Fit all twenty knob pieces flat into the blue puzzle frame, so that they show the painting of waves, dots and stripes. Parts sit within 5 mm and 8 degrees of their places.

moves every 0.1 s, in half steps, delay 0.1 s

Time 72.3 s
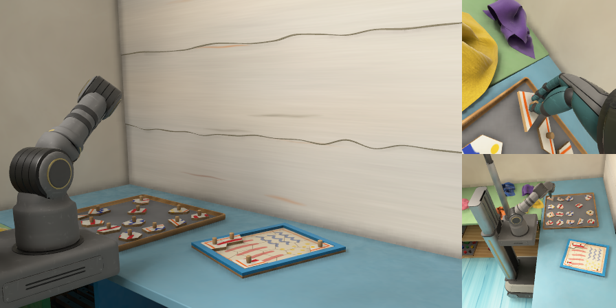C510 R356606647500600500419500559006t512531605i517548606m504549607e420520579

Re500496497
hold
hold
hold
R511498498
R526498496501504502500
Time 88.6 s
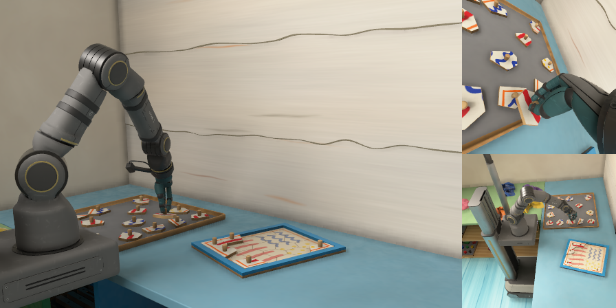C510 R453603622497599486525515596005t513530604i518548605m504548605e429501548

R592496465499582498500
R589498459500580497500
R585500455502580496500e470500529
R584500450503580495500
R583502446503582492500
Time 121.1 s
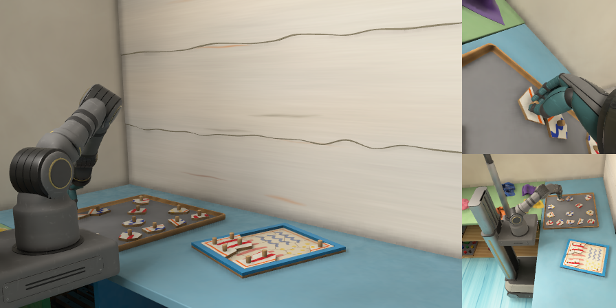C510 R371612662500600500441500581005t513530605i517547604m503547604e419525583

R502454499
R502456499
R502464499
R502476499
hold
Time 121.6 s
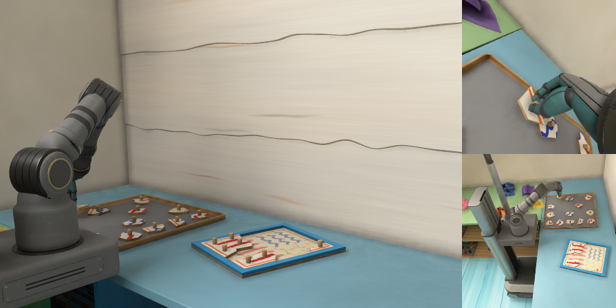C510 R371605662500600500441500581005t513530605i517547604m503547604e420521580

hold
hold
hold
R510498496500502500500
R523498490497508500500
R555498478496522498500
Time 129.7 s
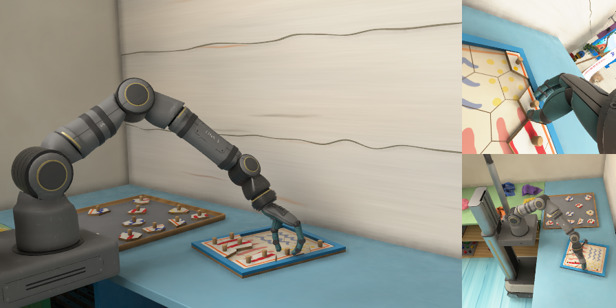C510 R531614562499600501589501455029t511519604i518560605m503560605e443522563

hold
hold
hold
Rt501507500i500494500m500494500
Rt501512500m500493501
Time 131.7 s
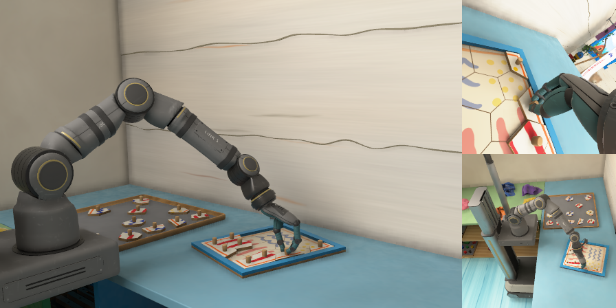C510 R531614562500600500589500455005t512530605i517548605m504547605e443522563

R502498499t500505499i502501500m498503500
Rt500505500i501499500m499501501
R500498497t500505500i500498500m500499501
R500502497i498496499m501496500
R500504497
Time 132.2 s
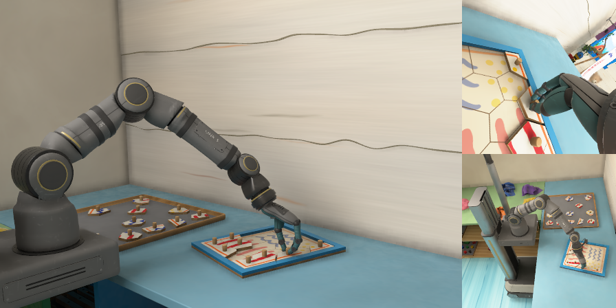C510 R532613562500600500589500455005t512532605i519549606m502550607e443521563

hold
Rt500499499i500499500m501497498
Rt500498498i500498499m502497497
Rt499496498
Rt500498497m501497497
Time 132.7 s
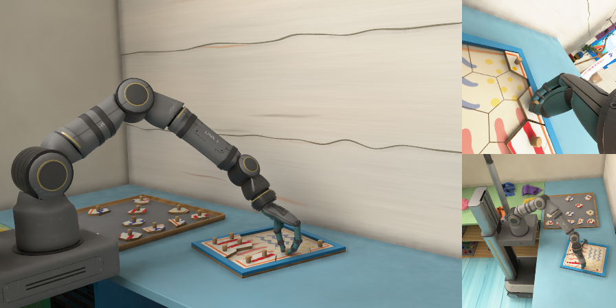C510 R532614561500600500589500455007t512528604i518547605m504548604e443522563

Rt500502498
Rt501506499m499499500
hold
hold
hold
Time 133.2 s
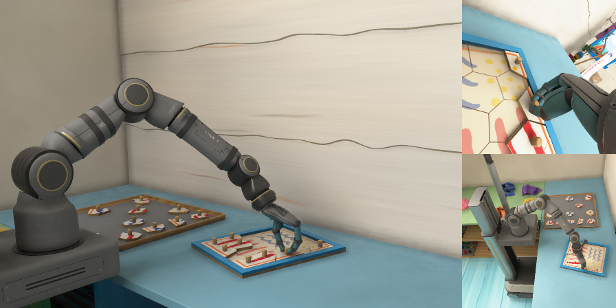C510 R532614561500600500589500455006t512529603i518548605m504547604e443522563

Rt499490500i499507500m501507499
Rt499488499
Rt499488499i498507500m502507499
Rt499494500i500507499m500509500
Rt500499501i501507500m499507501
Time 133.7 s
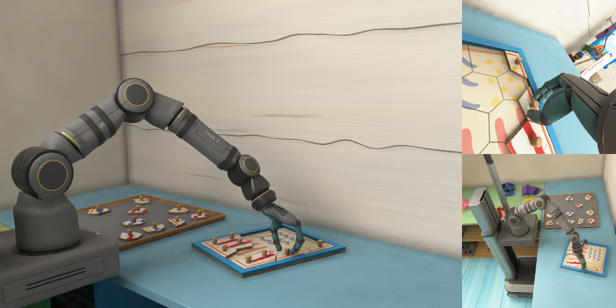C510 R532614561500600500589500455024t511518603i516555605m505554603e443522563

Rt500502501i501505500
Rt500502501i501502501m499501502
hold
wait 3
R500484500t502501500i500499500m500499500
R500470500
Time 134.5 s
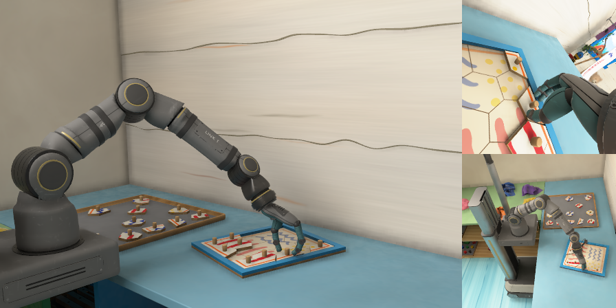C510 R532614561500600500589500455028t511519604i518560605m504560606e443522563

R498458501
R495458507501496502500
R482468519501484502500
R464480532501470504500
R443490550502452506500
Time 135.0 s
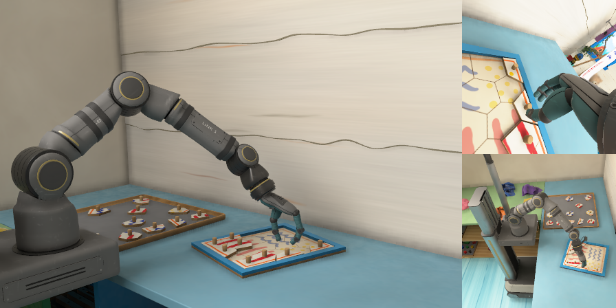C510 R531607563500600501591501458027t513519604i518559605m504559605e441517561

R426494565502438509500
R416494574501430510500
R411494578501426510500
R410494576499426511500
R410496576499426511500
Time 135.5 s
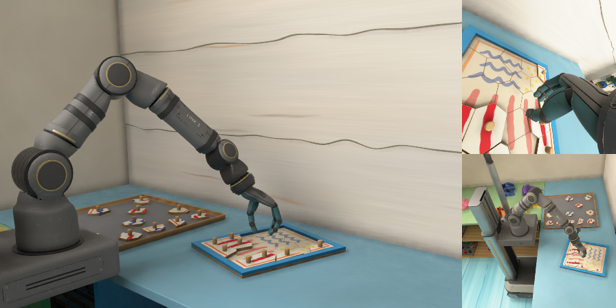C510 R514605578493600500600507505027t513519604i518559605m504559605e434506552

R407496576498426510500
R406496575498424507500
R403496572498424507500
R402498570498424504500
R401500569500426503500
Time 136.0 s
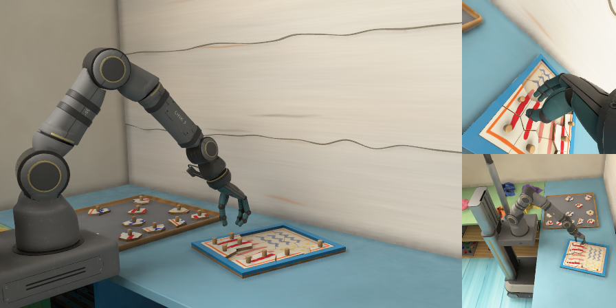C510 R496605592490599493585512552027t513519604i518559605m504559605e433502545

R398500566501426502500
R398500563504426499500
R395502560507424499500
R394502558510424499500e542524463
R393502557510426499500e549532465
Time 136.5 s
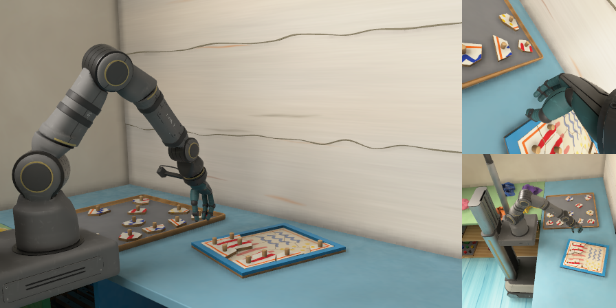C510 R472605608496599489540511591027t513519604i518559605m504559605e438504537

R394502555513426499500e553540472
R395504553513426499500
R402506549513430502500
R409508542511438504500
R427512535508450503500
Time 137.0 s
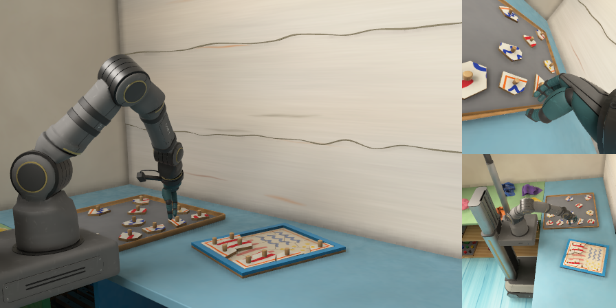C510 R450606620501600497487503599027t513519604i518559605m504559605e448513533

R444516528505462503500
R465516518501474502500
R480512510501486502500
hold
hold
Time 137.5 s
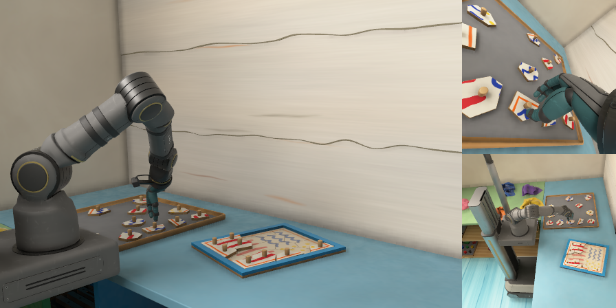C510 R441609625500600500465500594027t513519604i518559605m504559605e453519536

hold
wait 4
R502510499
R500520497
R500526497
R500524500
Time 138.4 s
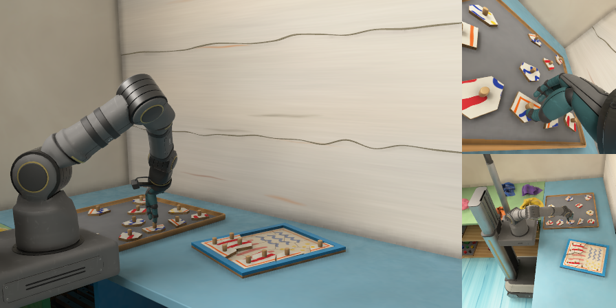C510 R441611624500600500465500594027t513519604i518559605m504559605e454520536

R500516500
hold
hold
R502500499
hold
hold
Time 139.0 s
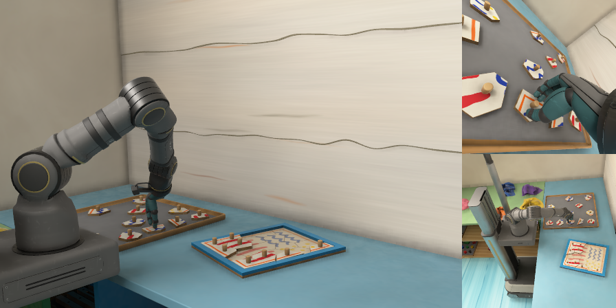C510 R441614624500600500465500594027t513519604i518559605m504559605e454521537

hold
Rt500506500i500494500m500494500
Rt501511500m500492500
Ri500493500m500492500
Ri500493500m500493500
Rt500503500
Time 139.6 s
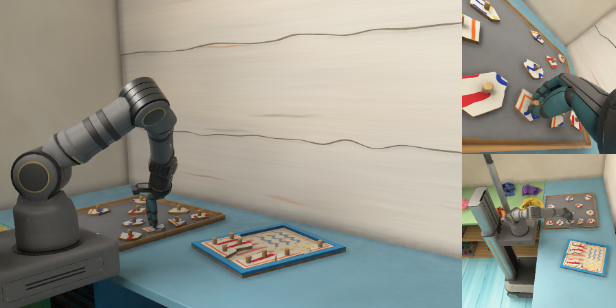C510 R441614624500600500465500594009t514529604i518552606m504551606e454521537

hold
Rt499502500m500497499
Rt499503500m500496498
Rt499504499i500498499m500495497
Rt499505499m500495497
Rt499506499m500495497
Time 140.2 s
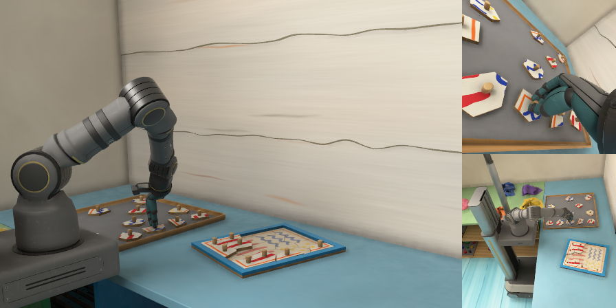C510 R441614624500600500465500594005t513530605i518548605m503548605e454521537

Rt498507498i500499500
hold
hold
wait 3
R500498500
R500490500
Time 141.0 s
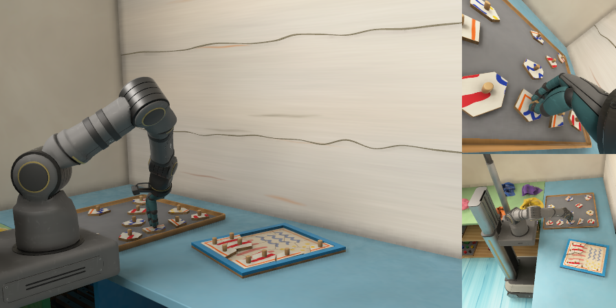C510 R441614624500600500465500594004t513531605i518548605m503548605e454521537

R500480500
R500466500
R502456499
R502456499
R502464499
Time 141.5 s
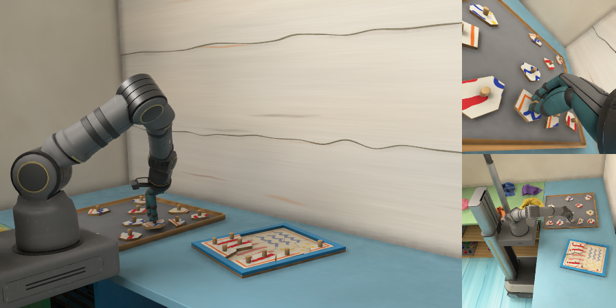C510 R441609624500600500465500594004t513531605i518548605m503548605e453519535

R500478500
hold
hold
hold
R510498499500502500500
R523498499500508500500
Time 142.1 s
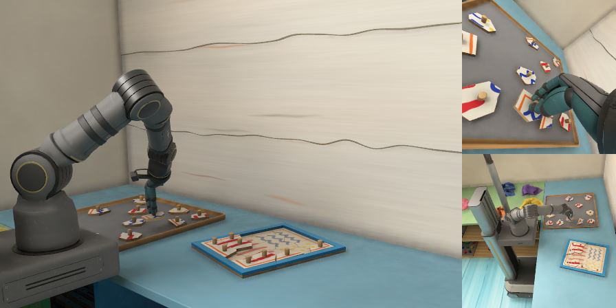C510 R441604624500600500465500594004t513531605i518548605m503548605e452517534

R553498496497524500500
R584498493497542500500
R614498488497556500500
R636498485498566501500
R648498484498572501500
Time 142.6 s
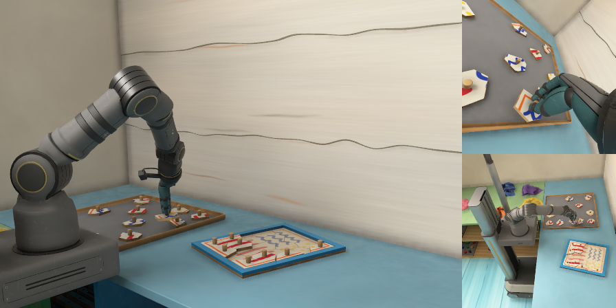C510 R456604623499600498489501599004t513531605i518548605m503548605e449514533

R654498485498574501500
R654498485497574500500
R653498483500574500500
R653496483502574499500
R653498483502574499500
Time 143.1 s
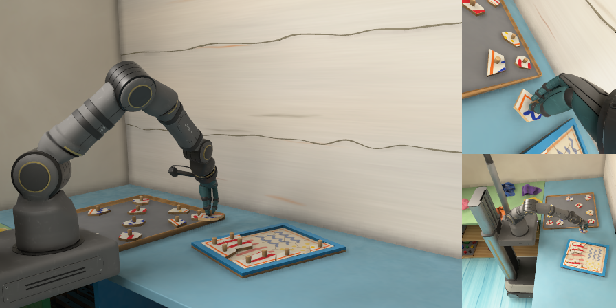C510 R484604619497600498537503593004t513531605i518548605m503548605e447513538

R651498484503574497500
R648500484505574496500
R640502486503570495500
R627504487503564495500
R604508491503552495500
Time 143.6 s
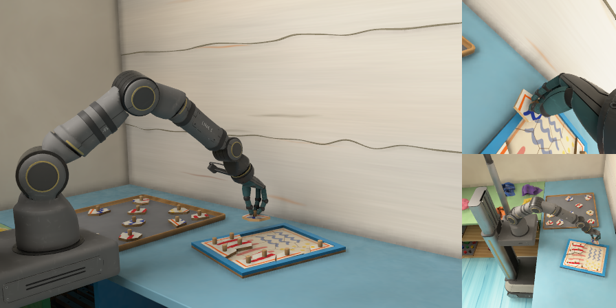C510 R519604615497600503582501557004t513531605i518548605m503548605e448520554

R578510492502540496500
R550512496500524497500
R527510498500514497500
hold
hold
